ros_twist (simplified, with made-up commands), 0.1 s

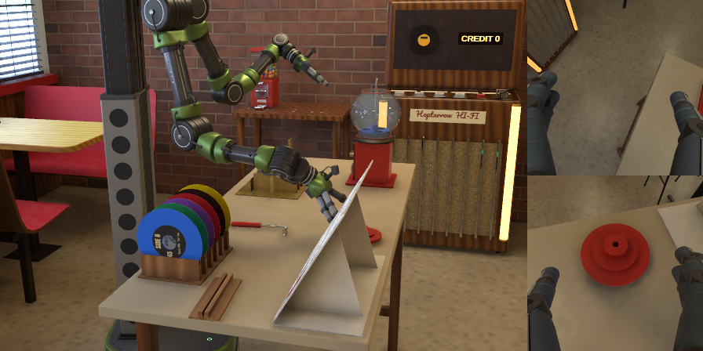R 605 -471 64, 65 -37 -67, -44 -90 8, 126, tips 0 -74 145, 12 73 147, -12 73 147. L 599 502 312, 74 10 -67, 14 -99 0, 126, tips 0 74 145, 12 -72 147, -12 -72 147. Base. Camera 420 -2177 690, -3 96 -28, 100 2 -2

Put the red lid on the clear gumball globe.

right_twist: {linear: {x: 0.069, y: -0.039, z: -0.067}, angular: {x: 0.00, y: 0.00, z: 0.00}}
right_gripper: {position: 0.126}
right_thumb: {thumb_x: 0.000, thumb_y: 0.000, thumb_z: 0.000}
right_index: {index_x: 0.000, index_y: 0.000, index_z: 0.000}
right_middle: {middle_x: 0.000, middle_y: 0.000, middle_z: 0.000}
left_twist: {linear: {x: 0.000, y: 0.000, z: 0.000}, angular: {x: 0.00, y: 0.00, z: 0.00}}
left_gripper: {position: 0.126}
left_thumb: {thumb_x: 0.000, thumb_y: 0.000, thumb_z: 0.000}
left_index: {index_x: 0.000, index_y: 0.000, index_z: 0.000}
left_middle: {middle_x: 0.000, middle_y: 0.000, middle_z: 0.000}
cmd_vel: {linear: {x: 0.000, y: 0.000}, angular: {z: 0.00}}
